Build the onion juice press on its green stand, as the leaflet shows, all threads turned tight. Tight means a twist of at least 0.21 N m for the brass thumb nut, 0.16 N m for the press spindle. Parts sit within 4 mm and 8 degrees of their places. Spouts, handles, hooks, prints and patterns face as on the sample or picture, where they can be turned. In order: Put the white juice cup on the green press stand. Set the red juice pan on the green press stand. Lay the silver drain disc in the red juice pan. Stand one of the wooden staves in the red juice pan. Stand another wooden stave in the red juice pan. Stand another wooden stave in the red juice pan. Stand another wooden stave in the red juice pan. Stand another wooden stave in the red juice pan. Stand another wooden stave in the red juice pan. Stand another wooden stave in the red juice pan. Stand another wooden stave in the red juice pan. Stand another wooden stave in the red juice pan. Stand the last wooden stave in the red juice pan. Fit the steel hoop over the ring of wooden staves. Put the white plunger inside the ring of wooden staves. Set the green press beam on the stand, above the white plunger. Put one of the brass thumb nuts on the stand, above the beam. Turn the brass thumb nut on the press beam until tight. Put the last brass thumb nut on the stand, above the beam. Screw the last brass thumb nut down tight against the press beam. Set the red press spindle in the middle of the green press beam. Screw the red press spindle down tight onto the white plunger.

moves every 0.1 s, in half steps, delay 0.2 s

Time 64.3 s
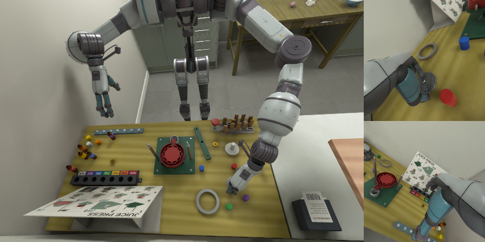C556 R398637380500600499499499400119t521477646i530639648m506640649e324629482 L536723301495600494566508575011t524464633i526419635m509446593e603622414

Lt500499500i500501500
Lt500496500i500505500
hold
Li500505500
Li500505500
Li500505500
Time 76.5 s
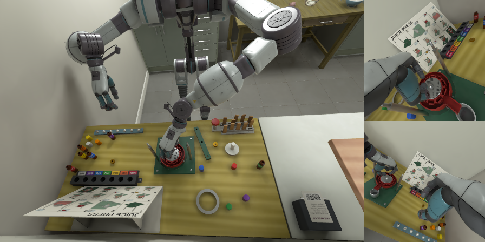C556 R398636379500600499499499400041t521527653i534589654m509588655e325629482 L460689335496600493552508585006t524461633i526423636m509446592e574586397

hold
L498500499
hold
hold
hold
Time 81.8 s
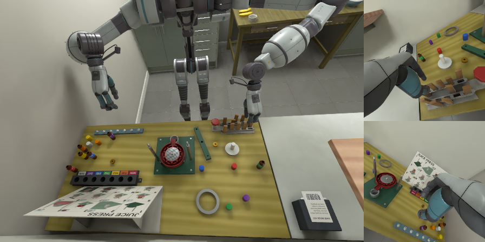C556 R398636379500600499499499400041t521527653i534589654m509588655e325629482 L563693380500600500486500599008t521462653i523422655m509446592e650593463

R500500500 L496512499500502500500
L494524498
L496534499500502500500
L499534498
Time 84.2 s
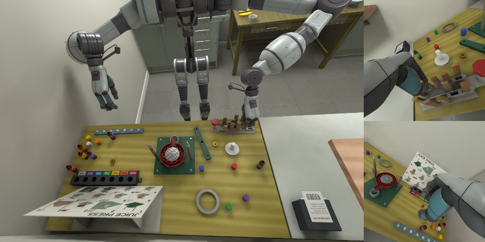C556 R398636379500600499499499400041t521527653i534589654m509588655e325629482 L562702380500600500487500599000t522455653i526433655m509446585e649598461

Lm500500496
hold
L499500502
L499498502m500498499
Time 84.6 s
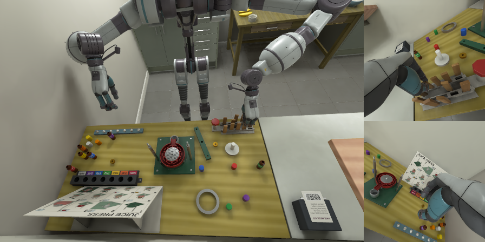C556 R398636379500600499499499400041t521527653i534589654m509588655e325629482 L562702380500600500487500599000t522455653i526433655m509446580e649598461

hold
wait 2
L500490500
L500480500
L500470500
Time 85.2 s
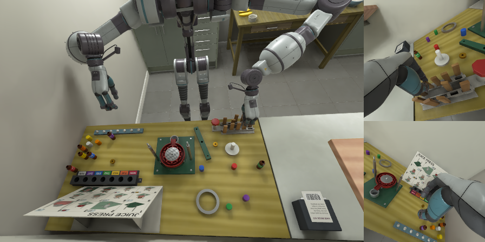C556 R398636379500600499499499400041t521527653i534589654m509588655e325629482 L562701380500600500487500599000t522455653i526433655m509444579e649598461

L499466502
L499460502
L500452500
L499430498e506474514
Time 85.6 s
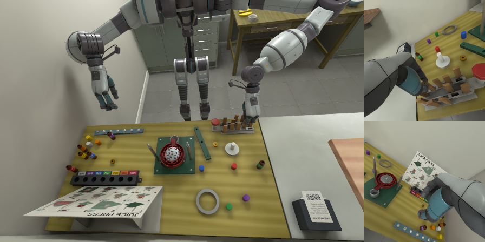C556 R398636379500600499499499400041t521527653i534589654m509588655e325629482 L562694380500600500487500599000t521455653i526433655m509444579e650596464

L490412497t503486495m500500499e505466510
L462410493501504498500e493466483
L431424487501506498500e474468448
L404452479500508500500e457472416
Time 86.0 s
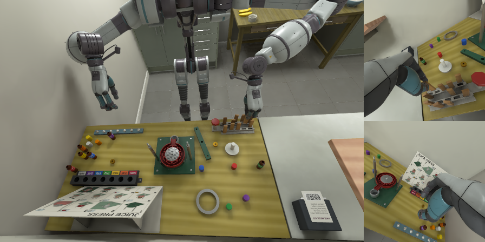C556 R398636379500600499499499400041t521527653i534589654m509588655e325629482 L559678379500600500488500599000t522455653i526433656m509444578e651590465

L389482475502508501500e440480394
L385498473502508499500e430486387
L383492471500510500500e424486393
L385494471500510500500e419488400
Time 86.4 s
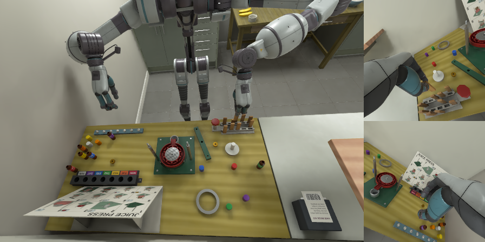C556 R398637379500600499498499400041t521527653i534589654m509588655e325629482 L539671375500600500493500600000t522455653i526433656m509444578e639586444

L386494470500510500500e415492407
L388490464499510502500e412490417
L389492458499508502500e411492423
L394492451500508500500e411494429
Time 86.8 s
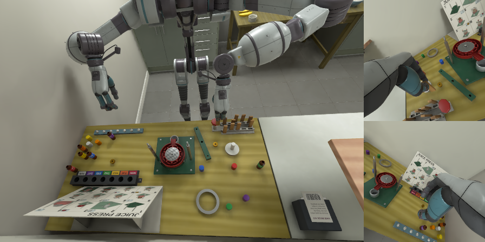C556 R398636379499600499498499400041t521527653i534589654m509588655e325629482 L515670369501600500501500600000t522455653i526433656m509444578e621583423

L396488443498510501500e410494437
L402486439498510501500e414494445
L405486436499510502500e415498451
L408484430499510502500e415498457
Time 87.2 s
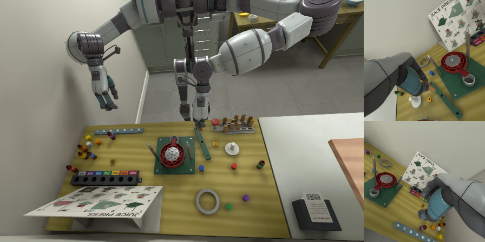C556 R398636379500600499498499400041t521527653i534589654m509588655e325629482 L490667356501600500508500600000t522455653i526433656m509444578e601581409

L409484427498508501500t504487496e414498461
L412488425498508501500e412502465
L414492426498510501500e414508468
L423508431498508501500e420518474
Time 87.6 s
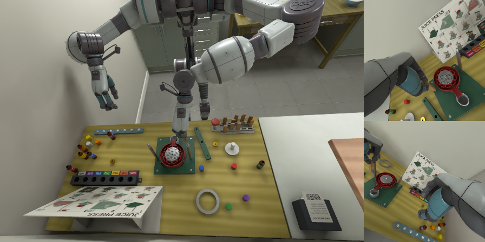C556 R398636379499600499498499400041t521527653i534589654m509588655e325629482 L472665343501600501513499599000t522455653i526433656m509444578e581581400

L438536443498506501500e430532477
L461554463498504501500e452538485
L483558480e475538492
L498548491e492530498
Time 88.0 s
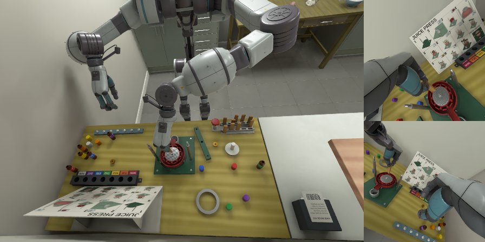C556 R398637379500600499498499400041t521527653i534589654m509588655e325629482 L456669329501600501519499598000t522455653i526433656m509444578e566586395

L502536499
L502520501
hold
hold
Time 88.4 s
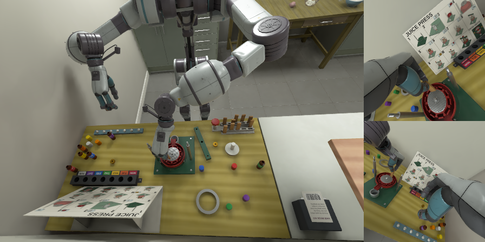C556 R398636379500600499499499400041t521527653i534589654m509588655e325629482 L455678328500600500519500598000t522455653i526433656m509444578e565591395

hold
hold
hold
hold
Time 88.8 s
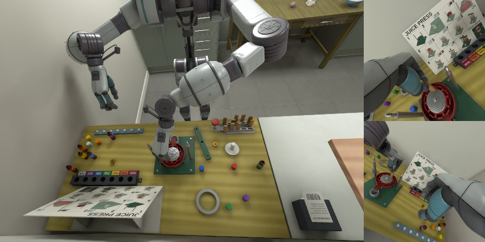C556 R398636379500600499499499400041t521527653i534589654m509588655e325629482 L455678328500600500519500598000t522455653i526433656m509444578e565591395

L501502498
hold
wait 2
L502502494493498502500
L503506490486494504500
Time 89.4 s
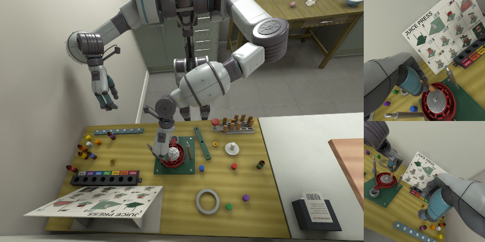C556 R398636379500600499499499400041t521527653i534589654m509588655e325629482 L455679327500600500519500598000t522455653i526433656m509444578e565592395

L502508494489496503500
hold
hold
hold
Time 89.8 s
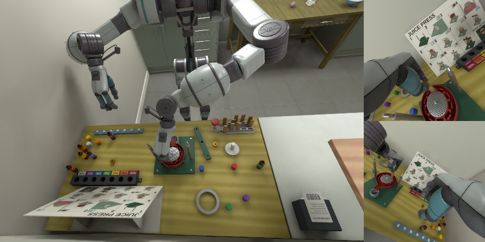C556 R398636379500600499499499400041t521527653i534589654m509588655e325629482 L455680326498600493517507598000t522455653i526433656m509444578e566593395

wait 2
L501502498
L501506498500498500500
L501510498
L500512500
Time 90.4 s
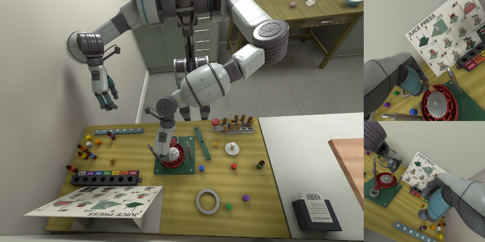C556 R398636379500600499499499400041t521527653i534589654m509588655e325629482 L455680326498600493517507598000t522455653i526433656m509444578e565594395

L500510500
L500510500
L500510500
L500512500e496502499
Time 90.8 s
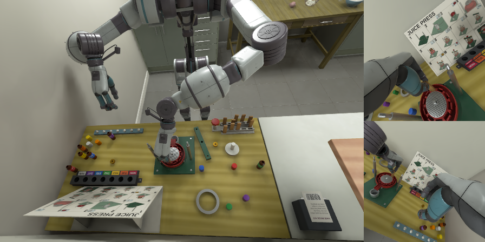C556 R398636379500600499499499400041t521527653i534589654m509588655e325629482 L455683326498600493516507598000t522455653i526433656m509444578e565595395

L500510500e496500499
L500510500e498502499
L500508500
hold
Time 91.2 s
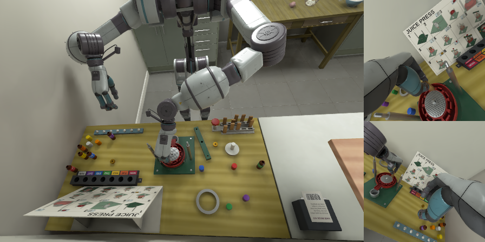C556 R398636379500600499499499400041t521527653i534589654m509588655e325629482 L455685326498600493516507598000t522455653i526433656m509444578e564596395

L500494500
hold
hold
hold
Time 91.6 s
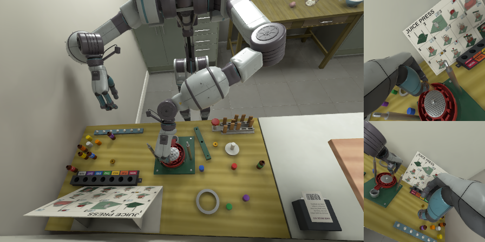C556 R398637379500600499499499400041t521527653i534589654m509588655e325629482 L455684326498600493516507598000t522455653i526433656m509444578e565596395

hold
hold
L500496500
L500498500
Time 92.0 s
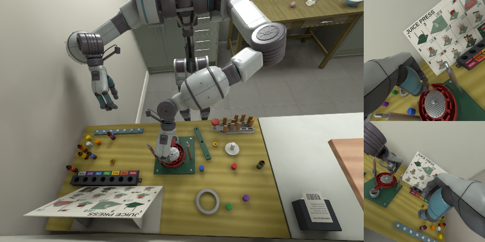C556 R398636379500600499499499400041t521527653i534589654m509588655e325629482 L455684326498600493516507598000t522455653i526433656m509444578e565596395

L501502498t504487496
L500508500
L500506500
hold
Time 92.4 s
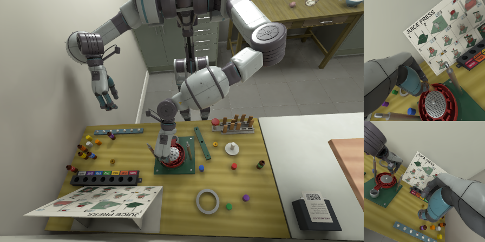C556 R398636379500600499499499400041t521527653i534589654m509588655e325629482 L455684326498600493516507598000t523455653i526433656m509444578e565596395

L500500500
hold
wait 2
Lt503490497i501511496
Lt501497499i500504499
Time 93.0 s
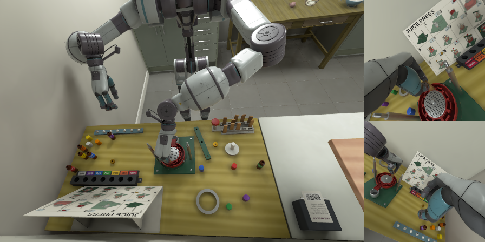C556 R398636379500600499499499400041t521527653i534589654m509588655e325629482 L455685326498600493516507598000t523455653i526433656m509444578e564596395

Lt500501500i500499500
hold
Lt500501500i500499500
hold
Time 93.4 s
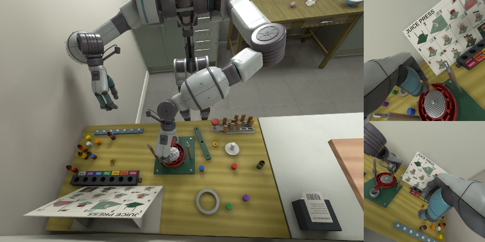C556 R398636379500600499499499400041t521527653i534589654m509588655e325629482 L455685326498600493516507598000t523457653i526431656m509444578e564596395

Lt500503500i500497500
Lt500506500i499493499m500501504
Lm500502508
Lt499502500m500501510
Lt499499500i499499500m500500509
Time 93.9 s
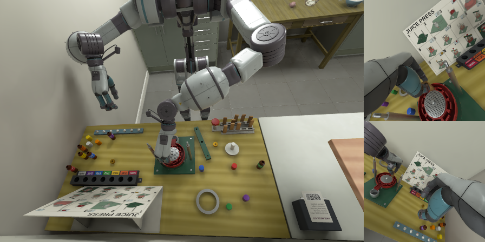C556 R398636379500600499499499400041t521527653i534589654m509588655e325629482 L455685326498600493516507598006t522462653i525425655m509446582e564596395

Lt499497500m500500506
hold
Lm500500502
L500498500t500502500i499498500
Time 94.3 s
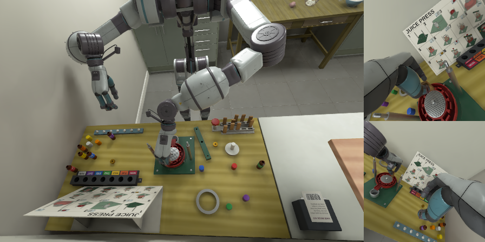C556 R398636379500600499499499400041t521527653i534589654m509588655e325629482 L455685326498600493516507598005t521461653i524424655m509446591e564596395

L500480500
L503458503
L513436521500498500500i500499500e524458505
L526436545502496501500e541452510
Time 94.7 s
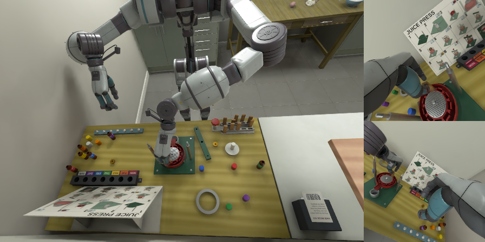C556 R398636379500600499499499400041t521527653i534589654m509588655e325629482 L456679326498600493516507598007t521462653i523422655m509446593e566594395

L544464574502494501500e558470516
L559502595502492499500e567492520
L564524605502492499500e569504521
L567526604504492499500e566506524
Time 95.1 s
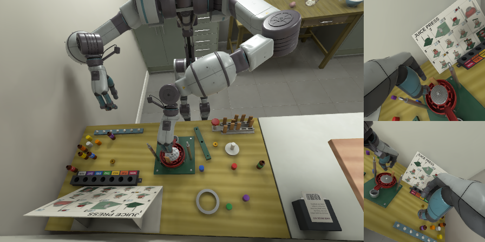C556 R398636379500600499499499400041t521527653i534589654m509588655e325629482 L466673343498600493511507599007t521462653i523422655m509446593e577588398

L572528599504492499500e569508527
L578526593504492499500e572510530
L590528582505492497500e579512536
L602530569505490497500e587512545
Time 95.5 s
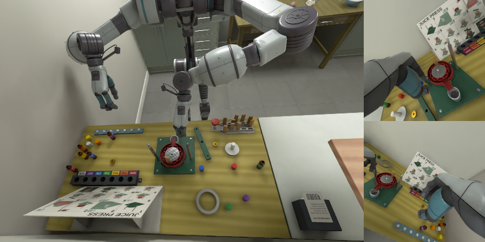C556 R398636379500600499499499400041t521527653i534589654m509588655e325629482 L479678361498600494506506600007t521462653i523422655m509446593e592590404

L611526555504490499500e592508555
L618528546504490499500e595508564
L619526536504492499500e597508573
L619522528502492499500e595506581
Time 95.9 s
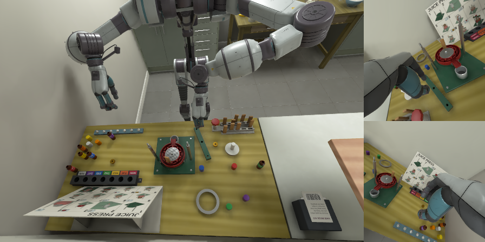C556 R398636379500600499499499400041t521527653i534589654m509588655e325629482 L505684375499600496499504600007t521462653i523422655m509446593e612592416

L621524520502492499500e591506586
L623522514504492499500e587504591
L616520510504492499500e579502591
L609518506502492499500e566502587
